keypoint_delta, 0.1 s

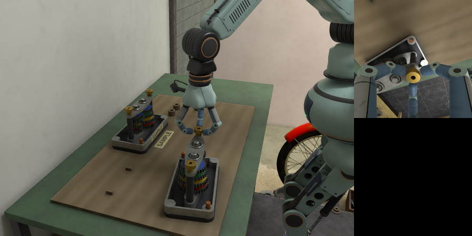R 58 440 778, 0 100 -1, 94 0 34, 32, tips 0 -25 132, 21 12 133, -21 12 132. Base. Camera 1353, 0 45 89, 100 1 0

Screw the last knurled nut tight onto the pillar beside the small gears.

R500500500509500504491500497t500506500i496497500m504498500 B500500500
